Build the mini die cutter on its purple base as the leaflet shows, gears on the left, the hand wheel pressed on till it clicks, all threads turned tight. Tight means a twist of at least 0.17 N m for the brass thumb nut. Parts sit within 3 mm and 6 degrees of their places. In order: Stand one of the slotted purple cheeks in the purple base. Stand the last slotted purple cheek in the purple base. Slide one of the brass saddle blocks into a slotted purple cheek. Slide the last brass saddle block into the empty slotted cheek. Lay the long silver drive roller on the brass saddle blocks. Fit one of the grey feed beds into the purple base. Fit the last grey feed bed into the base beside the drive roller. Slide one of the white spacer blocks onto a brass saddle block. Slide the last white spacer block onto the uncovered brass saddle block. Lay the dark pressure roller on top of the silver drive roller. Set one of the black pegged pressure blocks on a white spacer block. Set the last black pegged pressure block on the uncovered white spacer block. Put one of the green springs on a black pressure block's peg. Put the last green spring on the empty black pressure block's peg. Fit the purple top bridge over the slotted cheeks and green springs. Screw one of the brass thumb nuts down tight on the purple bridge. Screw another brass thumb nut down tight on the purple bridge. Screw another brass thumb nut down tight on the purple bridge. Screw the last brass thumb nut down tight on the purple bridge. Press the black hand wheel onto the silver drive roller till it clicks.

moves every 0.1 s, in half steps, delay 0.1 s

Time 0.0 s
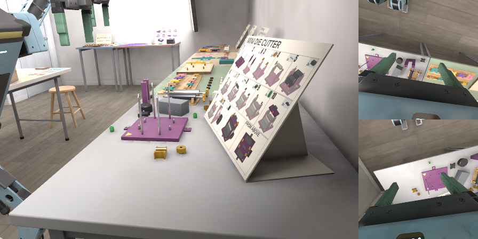C519 R433511435500600500518500598110e396470369 L422499537501600500518500598110e357459577

hold
R500512500 L492506507
R500530497 L481514516
R495554484 L462526531
R487576463 L445538547
R480586443e494536431 L435546554e431562539
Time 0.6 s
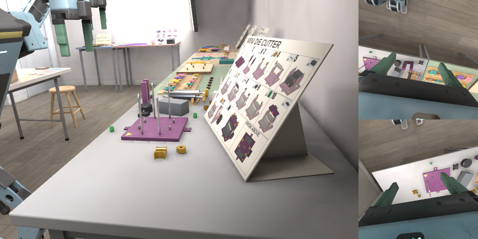C519 R433519433500600500517500598110e397473367 L416503542501600499518500598110e354464581

R473570425e479530417 L432550554e406534515
R468550412e468526412 L431548556e400528503
R465534399e455524407 L424552563e394538499
R464516394e442518404 L418558571502500501500
R468504409e444512424 L412560574
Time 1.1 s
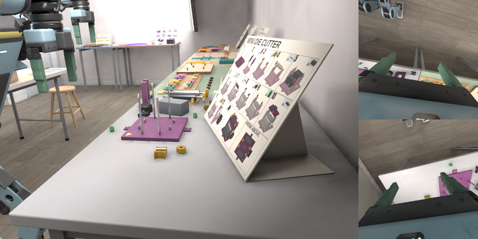C519 R425534410500600500517500598110e390482344 L397517558501600499518501598110e330477586

R476498435 L408562576
R489498464 L411564576
R498498486 L417566575
L445570557
R500500500 L485578534
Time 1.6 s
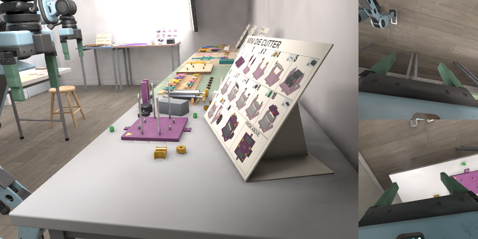C519 R420534398500600500517500598110e381484332 L375535577501600499518501598110e300490577

L535578503e531518528
L575574479e575512556
L599566457e610506567
L604556440e626496561
L600530422e633504552
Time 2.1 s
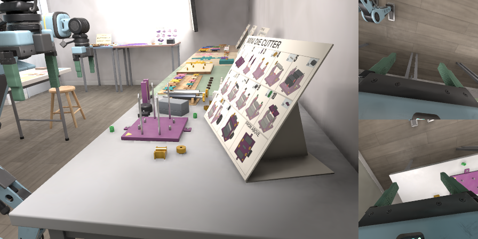C519 R420534398499600500517500598110e381484332 L390554573500600500518500598110e311495585

L592500404e638520543
L579474397e636536531
L569460394e644546517
L565456392e658556502
L565454392
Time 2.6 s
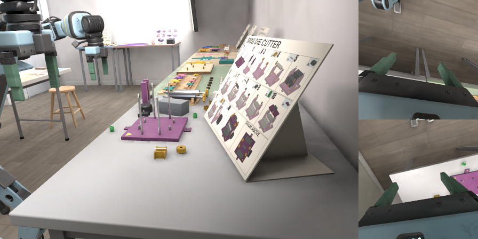C519 R420534398499600500517500598110e381484332 L412551547500600500518500598110e349501595

L564454393498500499500
L564454393e663546442
R500500500 L562456396e649526426
L560456400e624490423
L546464417e588472436
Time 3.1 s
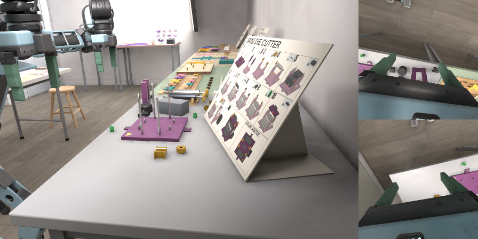C519 R421534398499600500517500598110e381484332 L430539519500600500518500598110e393514583

L533474442e551468458
L517490470e523480479
hold
L501498498
hold
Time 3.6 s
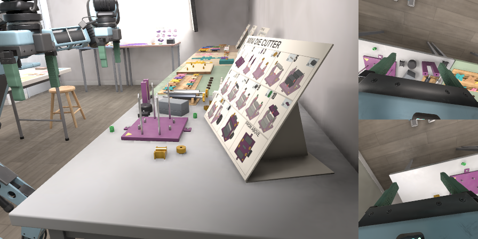C519 R420534398499600500517500598110e381484332 L436534508500600500518500598110e406508573

L500500500
B504501500
B513505500
B525510501
B537514501
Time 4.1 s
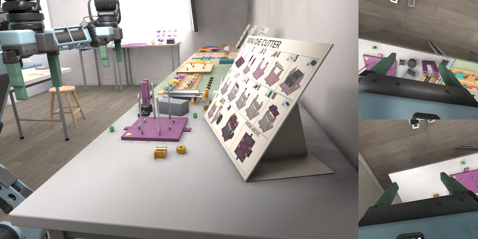C519 R423534398500600500517500598110e383484332 L438533508501600500518500598110e408508573

B547518501
B554520501
B559522502
B560522502
B557521502
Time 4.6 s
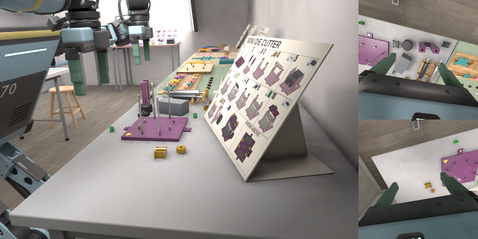C519 R453534404500600500517500599110e410484337 L467534514501600500517500599110e434508579

B551519501
B543517501
B534513501
B522508501
B509503500
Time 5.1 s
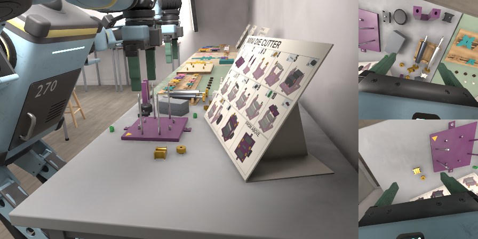C519 R479534410499600500516501599110e438484343 L493534520500600499517501599110e461508584

hold
hold
hold
hold
hold
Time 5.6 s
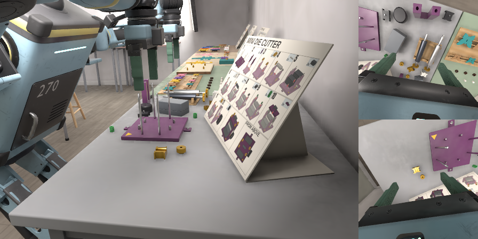C519 R479534410499600500516500599110e440484343 L493534520501600500517500599110e463508584

hold
hold
R495506494 L507510498500504500500
R486510482 L518518493500512497496e504496495
R469508462 L540514483498530493500e509488492
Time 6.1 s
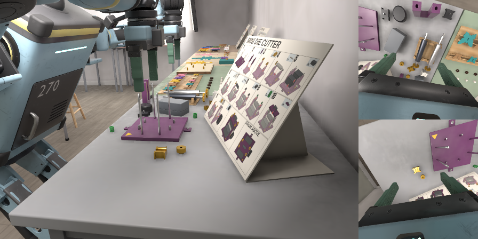C519 R479535409499600500516500599110e440484343 L495535519501600500519500598110e463509584

R451502441 L563502472496546489495e520488480
R437498424 L581498461494558488500e533496465
R432498414 L593500455492566487500e536504462
R432502414 L599502454491572486500e538506456
R438500426 L596500454490572487496
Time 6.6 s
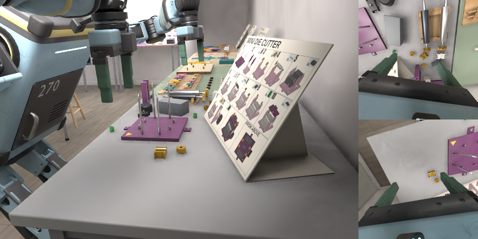C519 R464535391500600500516500599110e423489329 L514536511509599492563501577104e470507578

R453500445 L596500454487572488500
R471500466 L595502453486572489500
R489500484 L595504453483572492500
R498500496 L592512454484570495500
L583534459485562496500
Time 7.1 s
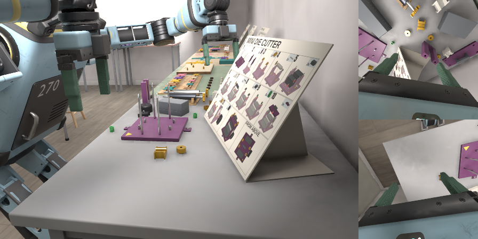C519 R455535380500600500516500599110e408494321 L540536499505596474598501521100e480509562

L565554466487552498500
L541554478491534498500
L521540488497518498500
L508522496498506499500
hold
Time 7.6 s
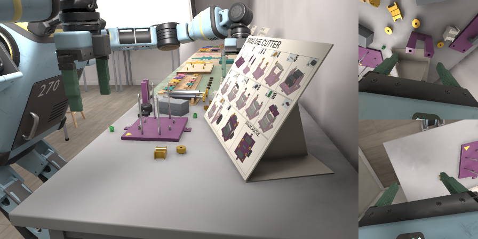C519 R455535380499600500516500599110e408494321 L552547492496594466599500487100e487513545

hold
hold
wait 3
L500512503501498498500
L500524507e496506515
L500538507
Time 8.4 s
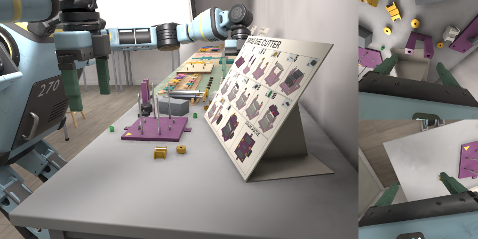C519 R455535380499600500516500599110e408494321 L552549492496594466599499487100e487514545

L500542503
L500540500
L500530500
L500516500
L500506500
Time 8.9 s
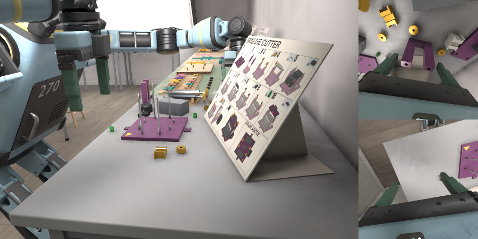C519 R455535380499600500516500599110e408494321 L552558493497594466599499488100e486518547

hold
L500500500500500500464
hold
hold
hold
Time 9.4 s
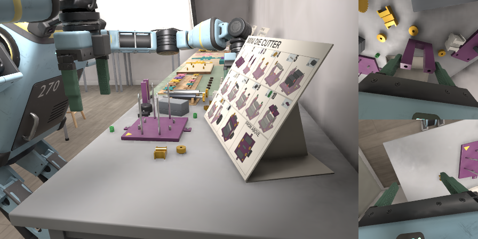C519 R455535380499600500516500599110e408494321 L552559493497594466599499488077e486519547

hold
hold
L500484500
L498462499
L492428501
L478400503
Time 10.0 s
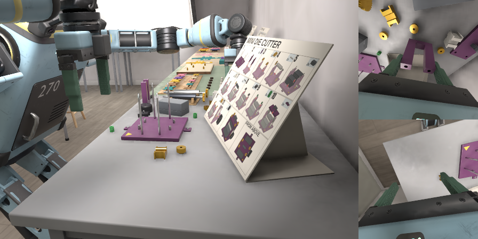C519 R455535380499600500516500599110e408494321 L552554493496594466599499488076e487517547

L453384510e488452536
L426386515e477456558
L404396518e469466569
L391410519e468474566
L382436522499502502500e462490571
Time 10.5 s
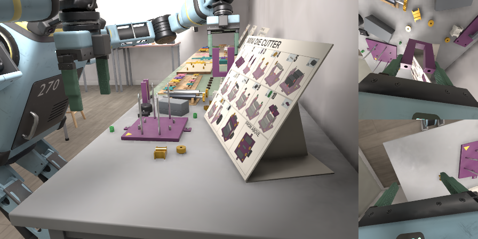C519 R455535380499600500516500599110e408494321 L534525496497594466599499488076e482506558

L378464519e458496571
L372482505500504503500
L376494480
L389504442
L411500412500502500500
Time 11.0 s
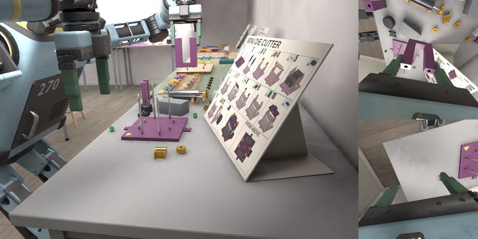C519 R455535380499600500516500599110e408493321 L502519496496594466599499486076e473505573

L434500391e540484440
L451500381499502502500e545480419
L459500377499502502500e546480405
L463496378e540480400
L463500378499502502500e533482395
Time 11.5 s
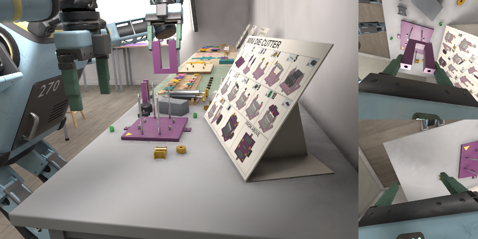C519 R455535380499600500516500599110e408494321 L487519466496594467599499485076e482501556

L462500380e525480389
L464504384498502499500e516478395
L467510393498502499500
L476520422
L484528451
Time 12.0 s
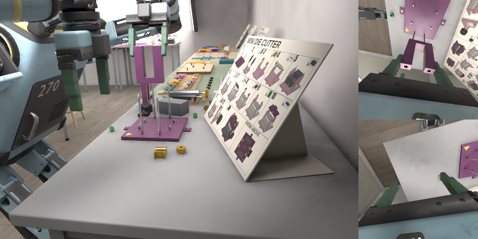C519 R455535380499600500516500599110e408494321 L477520436495594467599499483076e488496528

L494520478
hold
hold
L500498500
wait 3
L500508500
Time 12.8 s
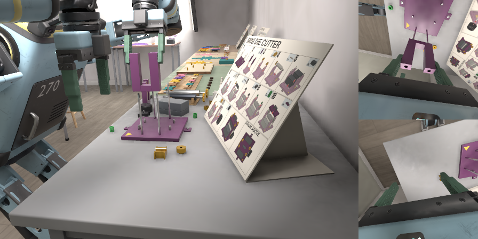C519 R455535380499600500516500599110e408494321 L476524432495594466599499483076e489497523

L502514501
L502516501
L500512500
L500508500
hold
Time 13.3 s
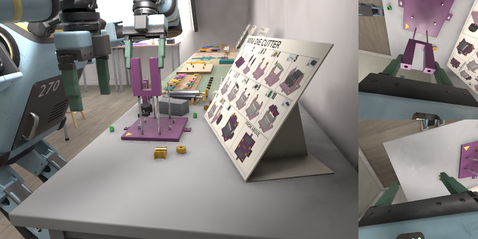C519 R455535380499600500516500599110e408494321 L476527432495594466599499483076e489499523

hold
hold
L500516500
L500536500
L500552500499502502500
L500560500
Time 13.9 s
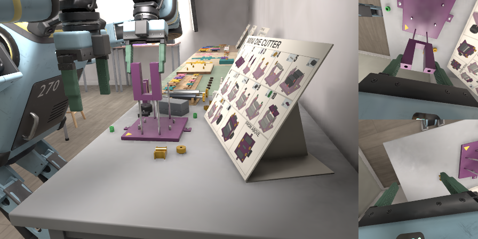C519 R455535380499600500516500599110e408494321 L477532432495594467599499483076e489502524

L497566500e501530508
L497566500
L500564500
L500562500
L500548500
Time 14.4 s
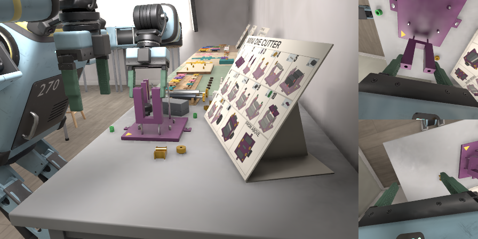C519 R455535380499600500516500599110e408494321 L477549432494594466598500482076e490512526

L500532500
L500514500
hold
hold
L500502500500500500514
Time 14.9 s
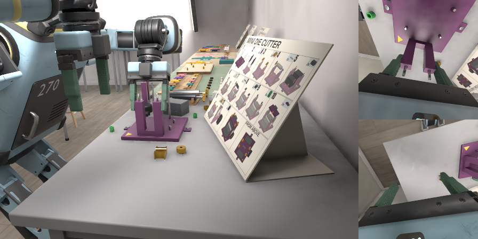C519 R455535380499600500516500599110e408494321 L477557432494594466598499482076e490516526

hold
hold
hold
L500490500
L500474500
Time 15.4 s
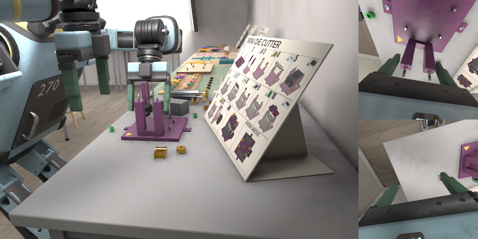C519 R455535380499600500516500599110e408494321 L477557432494594466598500482090e490516526

L499450502
L499422504
L497416520500510500503
L491434546500522500500e498468533
L486462579500536500500e494488565
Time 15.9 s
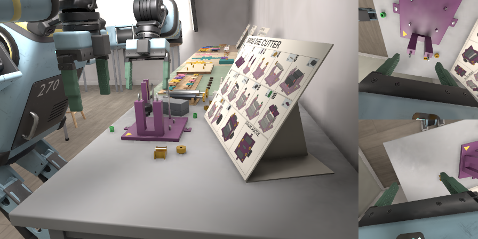C519 R455535380499600500516500599110e408494321 L476540435493594466597499477093e490509527

L483484607502548501500e488508586
L481496623502556501503e481520603
L479502629500560500500
L479502629500560500500
L479502632502560501500
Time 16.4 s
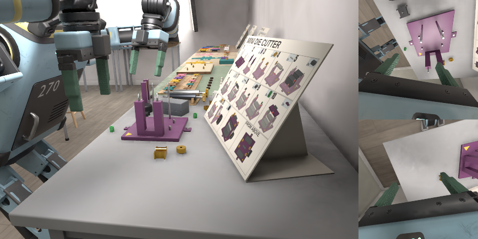C519 R455535380499600500516500599110e408494321 L471537465479594473577499436096e486510550

L479502632503560500504e454514593
L479502632503560500500e448510591
L480502634502562501500e440508587
L481504636502562501500e431498586
L483516624502556501500e426490580
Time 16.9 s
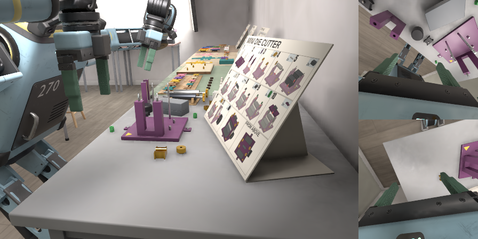C519 R455535380499600500516500599110e408494321 L465537500468594488531499405100e472514574

L484536615502552501500e422502574
L487548588502540501500e435512554
L492546554503524500500
L498532526503512500500
hold
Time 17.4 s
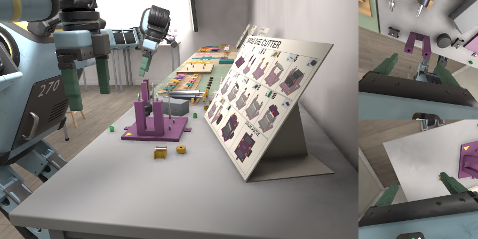C519 R455535380499600500516500599110e408494321 L462546523466594501496500400100e455515591

hold
L500500500
hold
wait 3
L500514500
L497528500498498499500
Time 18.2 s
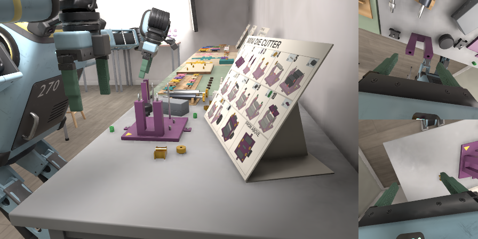C519 R455535380499600500516500599110e408494321 L462547524466594502495500400100e454516592

L497540500
L497544500
L500542500
L500534500
L500518500500500500500
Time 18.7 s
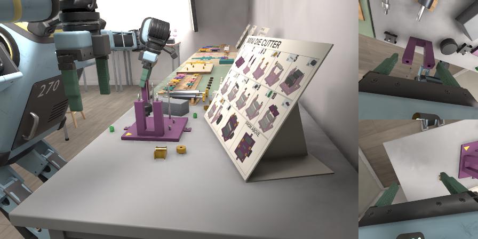C519 R455535380499600500516500599110e408494321 L462557524466594501496500400100e451519593

hold
hold
L500500500500500500464
hold
hold
hold
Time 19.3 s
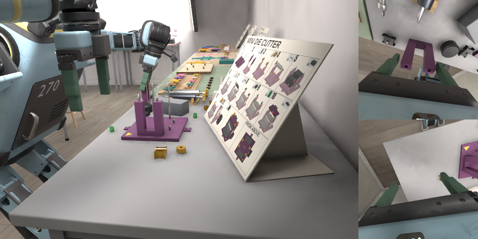C519 R455535380499600500516500599110e408494321 L462560524466594501496500400086e451520593

hold
hold
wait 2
L500484500
L501464498
L504432491500494500500
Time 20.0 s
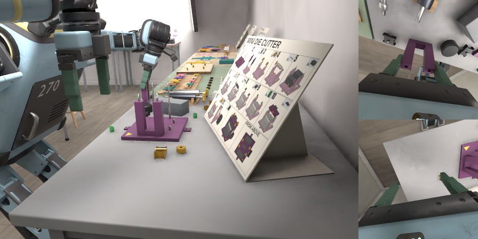C519 R455535380499600500516500599110e408494321 L462557524466594501496500400076e451519593

L507404480500486500500e529470484
L513388455500468500500e549460464
L522388429500450500500e563462452
L530408410500438500500e566460442
L534430401500430500500e559462441
